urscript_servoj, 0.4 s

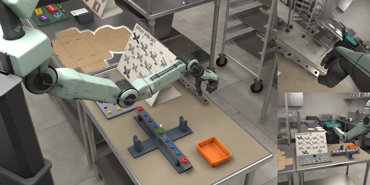R joints 29 49 53 -2 -64 2, 784 -373 91, 0 0 -100, 86 -52 0, 34, tips 19 30 148, 30 83 150, 8 83 150, -13 49 79. Torso joints 674. Base. Camera -636 -864 1265, 66 42 -62, 50 -86 -4
servoj([0.5046, 0.8515, 0.9194, -0.0280, -1.1239, 0.0421])
rq_move(179)
set_thumb([0.019, 0.030, 0.148])
set_index([0.030, 0.083, 0.150])
set_middle([0.008, 0.083, 0.150])
set_ring([-0.013, 0.049, 0.079])
set_torso([0.674])
set_base([0.000, 0.000, 0.0000])

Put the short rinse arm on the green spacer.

servoj([0.5048, 0.8531, 0.9402, -0.0275, -1.1455, 0.0412])
set_index([0.030, 0.084, 0.150])
set_torso([0.638])
set_base([0.000, 0.000, 0.0003])
